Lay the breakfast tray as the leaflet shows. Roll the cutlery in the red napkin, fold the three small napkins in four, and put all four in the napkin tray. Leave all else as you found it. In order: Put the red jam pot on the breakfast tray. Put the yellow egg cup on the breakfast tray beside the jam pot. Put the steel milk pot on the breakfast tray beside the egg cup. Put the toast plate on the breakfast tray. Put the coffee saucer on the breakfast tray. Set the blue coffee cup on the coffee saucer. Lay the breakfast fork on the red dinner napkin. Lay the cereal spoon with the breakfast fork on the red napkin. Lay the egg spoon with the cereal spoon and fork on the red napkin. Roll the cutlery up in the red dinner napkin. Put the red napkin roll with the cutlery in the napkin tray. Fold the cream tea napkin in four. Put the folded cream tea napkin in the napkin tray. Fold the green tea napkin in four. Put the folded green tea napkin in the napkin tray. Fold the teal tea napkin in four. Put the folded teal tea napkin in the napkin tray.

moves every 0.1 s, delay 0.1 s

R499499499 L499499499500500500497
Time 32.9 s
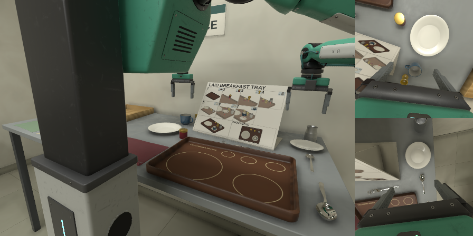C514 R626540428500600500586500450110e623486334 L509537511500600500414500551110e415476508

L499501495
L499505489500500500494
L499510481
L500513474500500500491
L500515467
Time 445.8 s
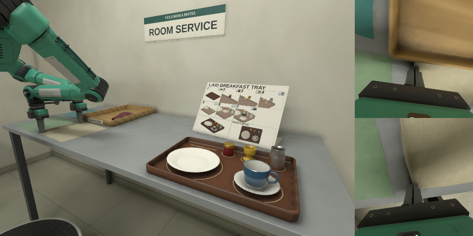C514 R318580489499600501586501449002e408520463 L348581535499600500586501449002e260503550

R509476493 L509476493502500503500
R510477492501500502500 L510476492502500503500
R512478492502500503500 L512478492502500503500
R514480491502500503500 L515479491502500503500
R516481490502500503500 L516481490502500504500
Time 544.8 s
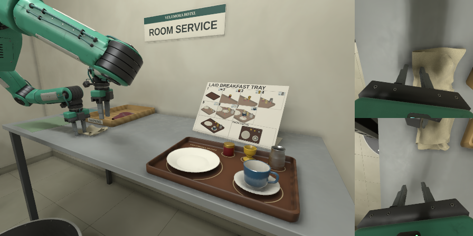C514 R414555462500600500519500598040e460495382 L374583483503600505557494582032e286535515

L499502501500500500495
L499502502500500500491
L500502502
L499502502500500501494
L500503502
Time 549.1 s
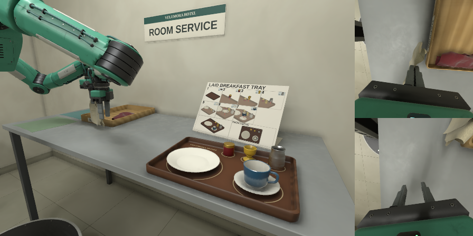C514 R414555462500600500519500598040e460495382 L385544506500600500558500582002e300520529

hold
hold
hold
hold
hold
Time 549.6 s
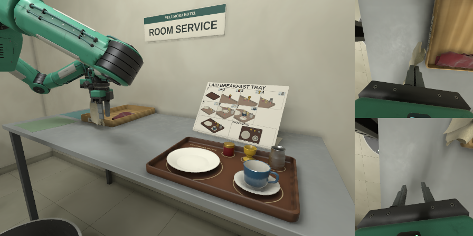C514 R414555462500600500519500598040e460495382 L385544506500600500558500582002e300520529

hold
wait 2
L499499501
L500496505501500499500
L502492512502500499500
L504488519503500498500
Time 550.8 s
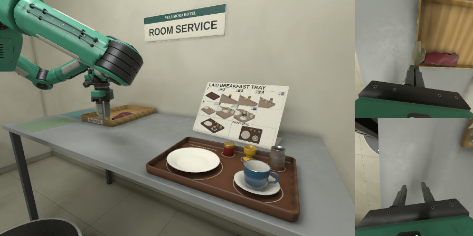C514 R414555462500600500519500598040e460495382 L390537520505600508557490581002e301512536

L503491514503500498500
L502493510502500499500
L500496505
hold
hold
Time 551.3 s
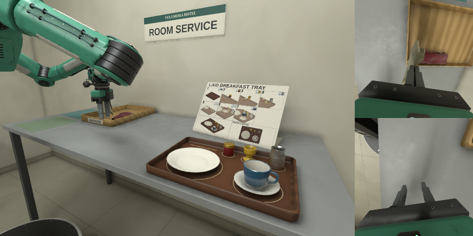C514 R414555462500600500519500598040e460495382 L391533526507599512557487581002e301510537

hold
hold
hold
L498500500
hold
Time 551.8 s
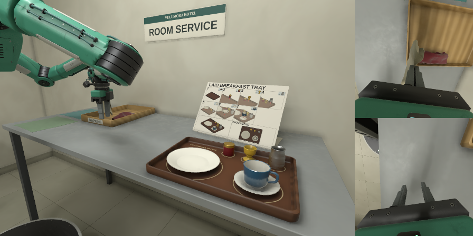C514 R414555462500600500519500598040e460495382 L391533526507599512557487581002e301510537

L498499500
hold
hold
hold
hold
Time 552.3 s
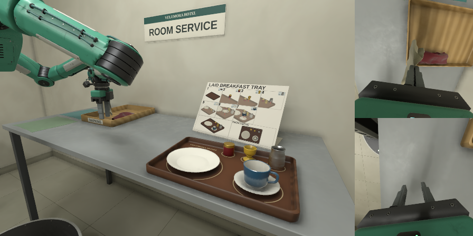C514 R414555462500600500519500598040e460495382 L391533526507599512557487581002e301510538

hold
hold
B503500500
B513500500
B526500500
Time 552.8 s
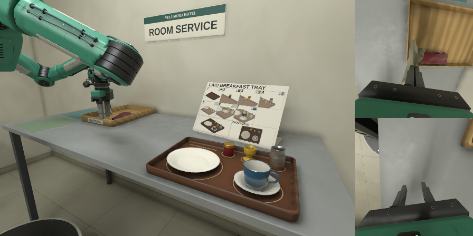C514 R414554463500600500519500598040e461495383 L391533526507599512557486581002e302510539

B535500500
B534500500
B523500500
L496496495501500499500
hold
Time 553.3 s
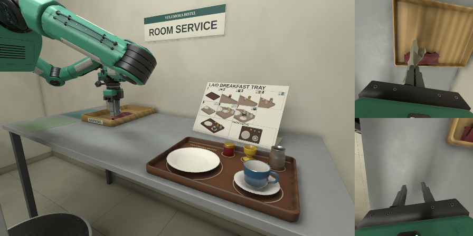C514 R423555477499600499519501598040e468495395 L400534541506599511557487581002e309510551

hold
hold
hold
hold
hold
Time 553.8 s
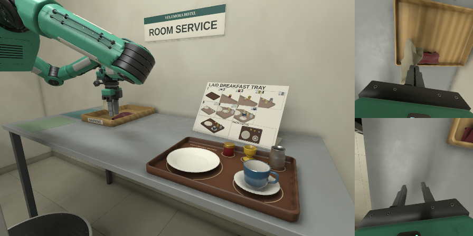C514 R422555475499600500519501598040e468495394 L399534539507599512557486581002e309510550

hold
hold
hold
hold
hold
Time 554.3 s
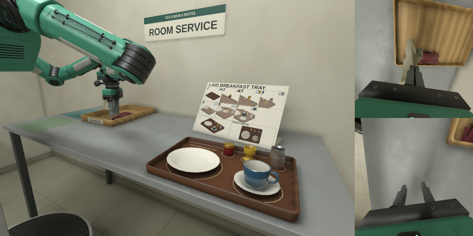C514 R422555475500600500519500598040e468495394 L399533539507599512557486581002e309510550

hold
hold
hold
hold
hold
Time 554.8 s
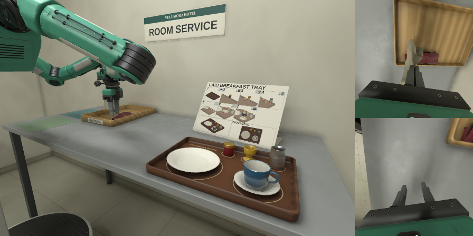C514 R422555475500600500519500598040e468495394 L399533539507599512557486581002e309510550

hold
hold
L502499507501500499500
L507499516503500498500
L510499524504500498500
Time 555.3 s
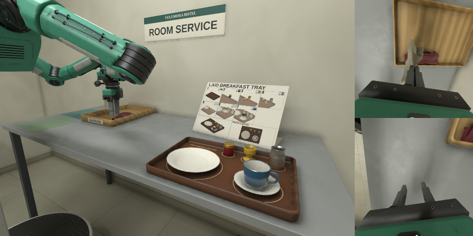C514 R422555475500600500519500598040e468495394 L400533541508599513557485581002e309509551

L512500528504500497500
L513500529504500497500
L513500530505500497500
L513499530506500497500
L512499529505500496500
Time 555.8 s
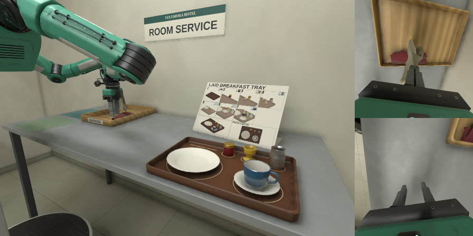C514 R422555475500600500519500598040e468495394 L407534556512597521556476579002e311504554

L513499529505500496500
L513499530505500497500
L513500529505500497500
L513499529505500497500
L513499529505500497500
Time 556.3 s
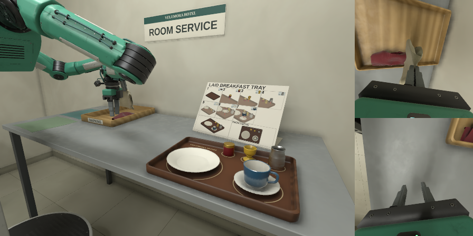C514 R422555475500600500519500598040e468495394 L415534571517594529555467577002e314499555

L513499529505500497500
L512499529505500496500
L512499529505500496500
L512499529504500497500
L513498529505500497500
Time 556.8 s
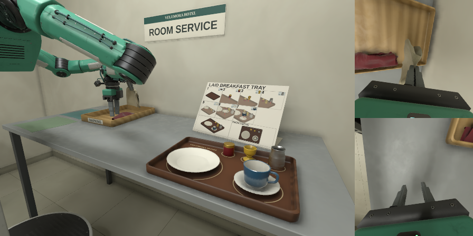C514 R422555475500600500519500598040e468495394 L423534587522591536553458574002e319495555

L512498528505500497500
L511500524504500497500
L508499519503500498500
L505498514503500498500
L502498507
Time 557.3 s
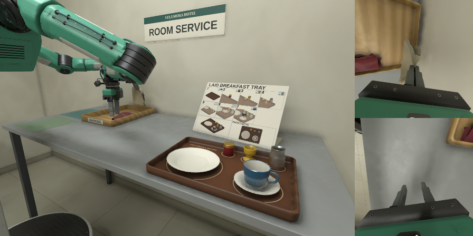C514 R422555475500600500519500598040e468495394 L430534600525587542551451571002e325491554

hold
L498499499
hold
hold
hold
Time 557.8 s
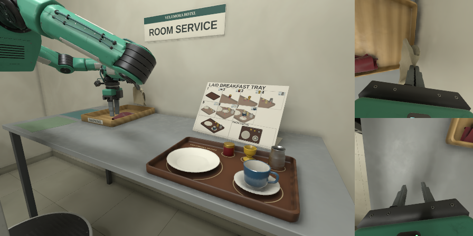C514 R422555475500600500519500598040e468495394 L430534601526587543551450570002e325491554

hold
hold
hold
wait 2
L500505503500499500500
L501513507e508496496
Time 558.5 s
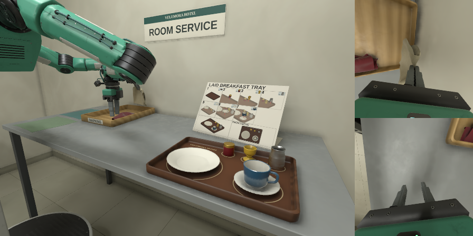C514 R422555475500600500519500598040e468495394 L430535601526587543550450571002e325490553

L501517510500499499500e509493498
L501517512
L501517511500499499500
L501519509500499499500
L500518507500499499500
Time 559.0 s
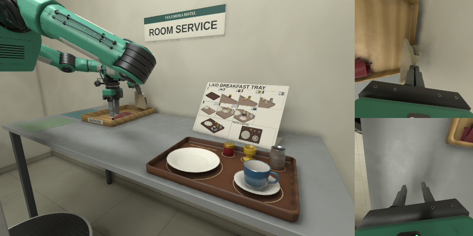C514 R422555475500600500519500598040e468495394 L432545607526587543549450572002e330489551

L499517504500499499500
L497515501499499500500
L496514498
L495514495499500500500
L494515492499500500500
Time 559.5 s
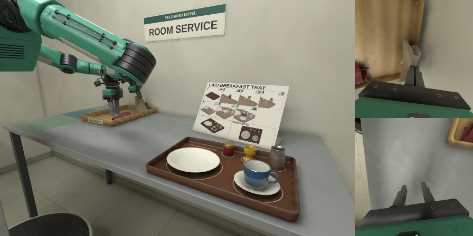C514 R422555475500600500519500598040e468495394 L431554608525587542548451573002e332491548

L493514490499500501500
L493512490499500501500
L492513489498500501500
L492513489
L492513489498500500500
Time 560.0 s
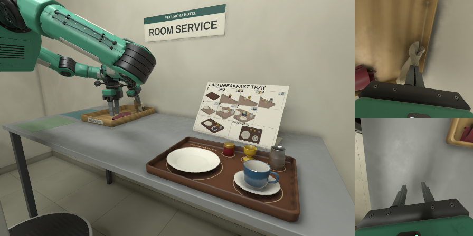C514 R422555475500600500519500598040e468495394 L428563602524589539549454574002e329496547

L492512489
L491512488499500501500
L492511488499500501500
L492512488498500501500
L492512488498500501500
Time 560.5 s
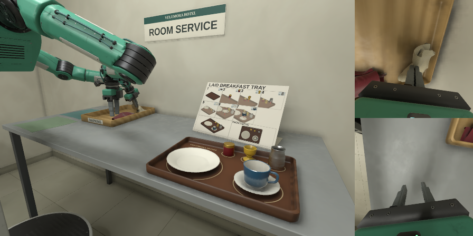C514 R422555475500600500519500598040e468495394 L425569597523590537549457575002e325501547

L492511489
L493509490
L493509490
L494508491
L493508491
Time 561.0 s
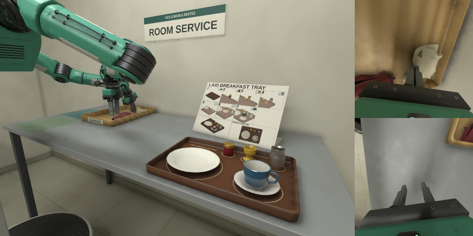C514 R422555475500600500519500598040e468495394 L422575592522591536550458576002e321505546

L494508491
L494508492
L495506492
L496503495
L497501498
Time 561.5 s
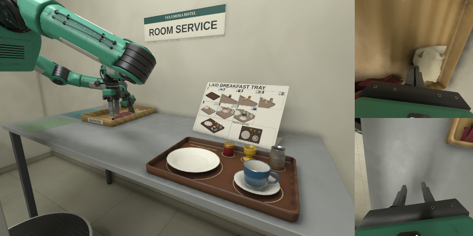C514 R422555475500600500519500598040e468495394 L419579588522591536550458576002e318508546

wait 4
L499498500
hold
L499498500
hold
hold
L498499499500500500514
hold
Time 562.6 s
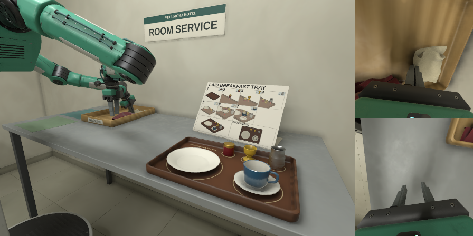C514 R422555475500600500519500598040e468495394 L419579588522591536550458576002e318508546

hold
hold
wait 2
L498494498
L496489496
L496486496
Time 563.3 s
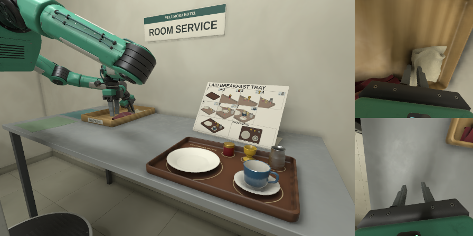C514 R422555475500600500519500598040e468495394 L419577588522591536550458576016e317508547

L496487496
L497485498497500501500
L497483500495500503500
L497481502494500504500
L497480503493500504500
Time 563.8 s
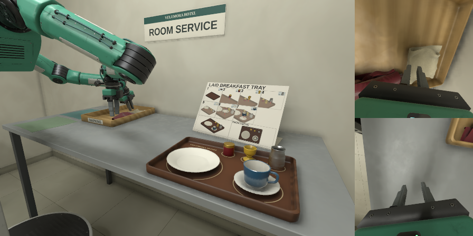C514 R422555475500600500519500598040e468495394 L418569587519593531551464578016e317505549

L497479504492500504500
L497479504493500504500
L497479503493500504500
L497480503493500504500
L498483503494500503500
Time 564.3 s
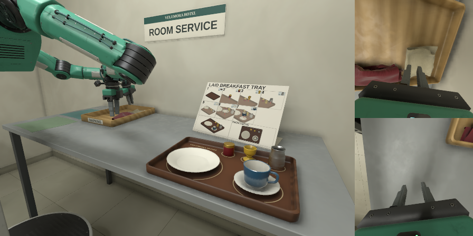C514 R422555475500600500519500598040e468495394 L417559589511598518553478582016e321498552

L497488502496500502500
L497492501
hold
hold
hold
L502503506501500499497
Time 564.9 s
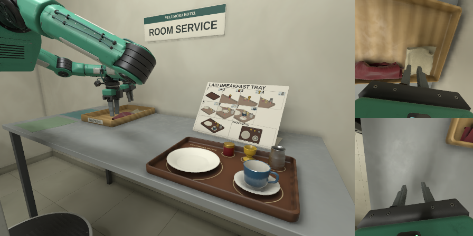C514 R422555475500600500519500598040e468495394 L416556590509598515554482582016e322496552

L505507512503500498495
L507509516505500498500
L507510517505500497500
L507510518505500497500
L508510518505500497496
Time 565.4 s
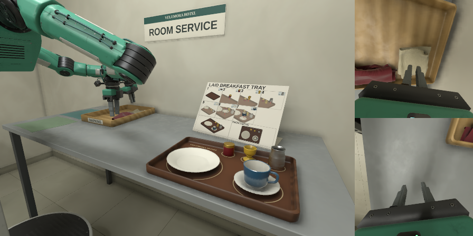C514 R422555475500600500519500598040e468495394 L420560597513597521553476581011e328494549

L508510518505500497500
L508510517505500497500
L506507514504500497500
L503504509503500498500
L500502504
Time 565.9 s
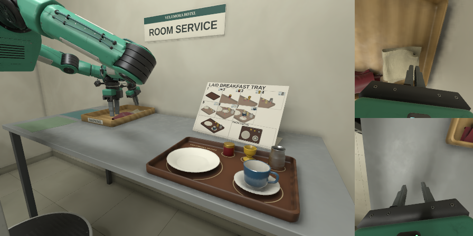C514 R422555475500600500519500598040e468495394 L425566607517594528552467579004e339489542

hold
hold
hold
hold
hold
L497502500501500500505e521487484
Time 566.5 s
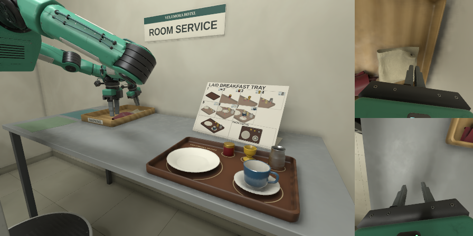C514 R422555475500600500519500598040e468495394 L426566607517594529552466579004e341488541

L496504500501500500505e527483477
L496501497e518488485
L495498498500499500497
hold
hold
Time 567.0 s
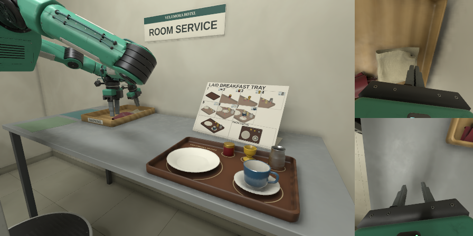C514 R422555475500600500519500598040e468495394 L425568608517594529551466579002e348484535

hold
hold
hold
hold
hold
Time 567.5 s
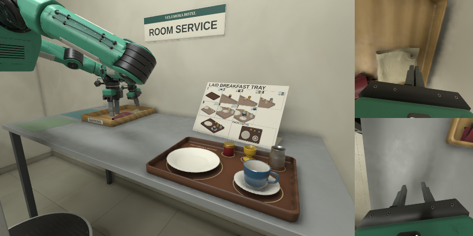C514 R422555475500600500519500598040e468495394 L425568608517594529551466579002e348484535

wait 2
L495499498500500500495
L494501499e499501498
L494501499e500501498
Le499500500
Le497501501
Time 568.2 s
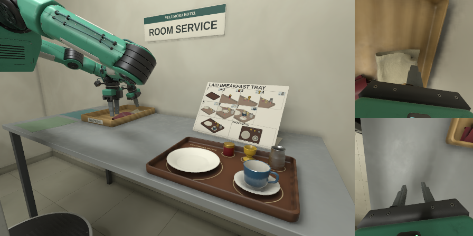C514 R422555475500600500519500598040e468496394 L425569608517594529551466579000e348484535

Le497502500
L496498498
hold
hold
hold
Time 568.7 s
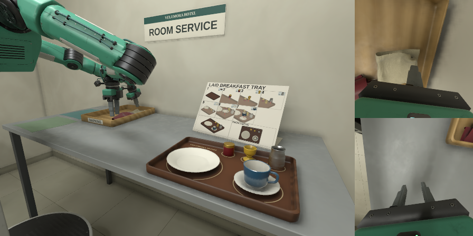C514 R422555475500600500519500598040e468495394 L424569608517594529551466579000e348484536

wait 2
L498498501502500498510e483512512
L497499500504500497508e466525523
L494501499505501497500
L495501499505501497500
L498500499505500497500
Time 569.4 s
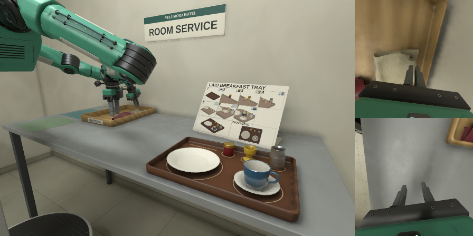C514 R422555475500600500519500598040e468495394 L424570609520592534550460577006e334494544

L500500498504500497494
L499500500504500497500
L498501501505500497500
L497503502504500497500
L498504501502501498500
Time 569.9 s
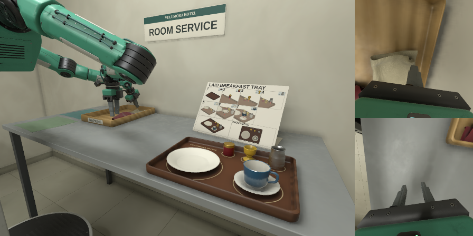C514 R422555475500600500519500598040e468495394 L424571609525587542548452573000e329498546

L498504501
L497504501501500500500
L497505502
L497506502
L496506502
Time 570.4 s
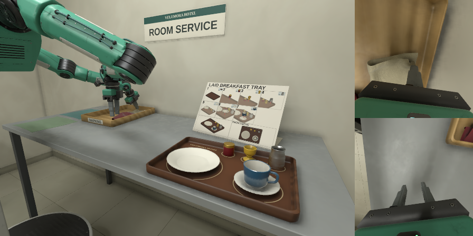C514 R422555475500600500519500598040e468495394 L424574611526586543548450572000e331498544

L495505502
L495505501
L496504501
L496504501
L496503501
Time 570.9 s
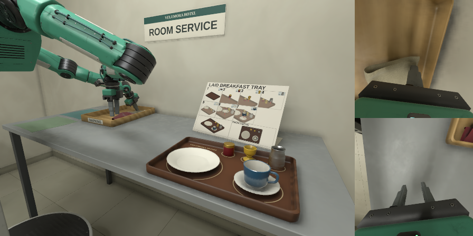C514 R422555475500600500519500598040e468495394 L423578612526586543548450572000e334498542

L496501500
L497499499
hold
hold
hold
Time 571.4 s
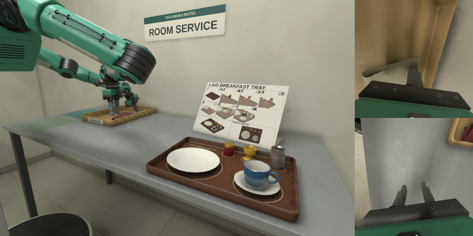C514 R422555475500600500519500598040e468495394 L422579613526586543548450572000e335497541

hold
L497497497
hold
L496498498
hold
L497498498
hold
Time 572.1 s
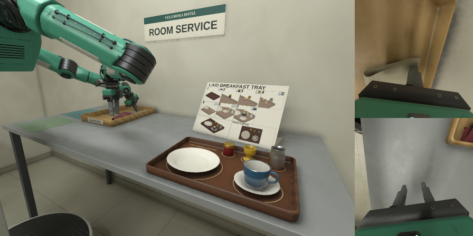C514 R422555475500600500519500598040e468495394 L422579612526586543548450572000e333498542

L497495498
L497490497
L496486496
L495485495
L494484492498500500510
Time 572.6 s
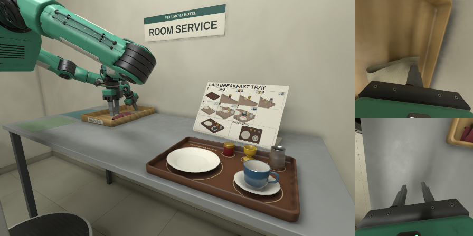C514 R422555475500600500519500598040e468495394 L421575612526586543548450572000e327499547

L493482489496500502506
L491480487494500503500
L491477484493500504505
L490477483492500504507
L490477484493500504500
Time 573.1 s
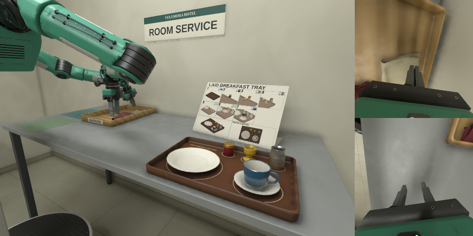C514 R422555475500600500519500598040e468495394 L417564604521592534550460577008e319498553

L491480486494500504500
L493484489495500503500
L495490492496500502500
hold
L498498499499500500505
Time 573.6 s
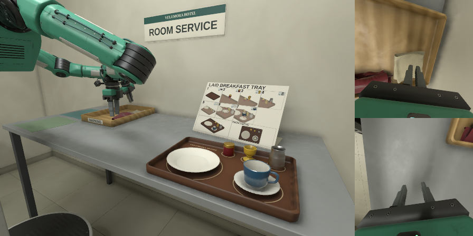C514 R422555475500600500519500598040e468495394 L415558600516595527552468579008e317496555

hold
L499499499500500500497
hold
hold
hold
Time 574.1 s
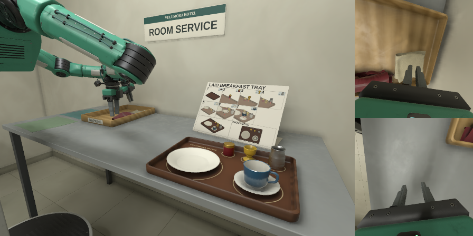C514 R422555475500600500519500598040e468495394 L415558599516595527552469580010e317496555

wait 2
L499499501
L500500501
hold
L499499499
hold
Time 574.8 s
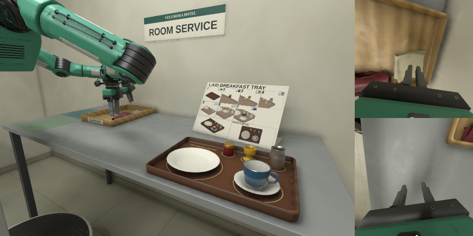C514 R422555475500600500519500598040e468495394 L415558600516595527552469580010e318496555

hold
B498505500
B494515500
B489526500
B485537500
B481545500
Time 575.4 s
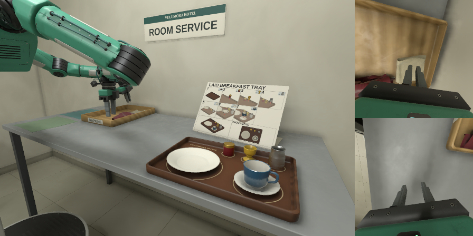C514 R412555477499600500519500598040e457495396 L405558601516595527552469580010e307496557

B478552500
B476558500
B475561499
B474563500
B474561500
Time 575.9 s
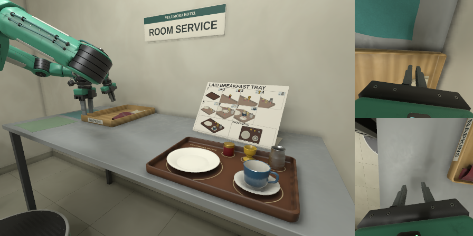C514 R379555482500600500519500598040e425495401 L372558606516595526552469580010e275496562

B475560500
B477556500
B479550500
B482542500
B486533500
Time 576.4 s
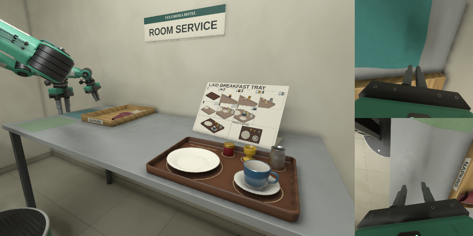C514 R349554486500600500519500598040e395495405 L342558611516595526552469580010e245496566

B492521500
B496511500
hold
hold
hold
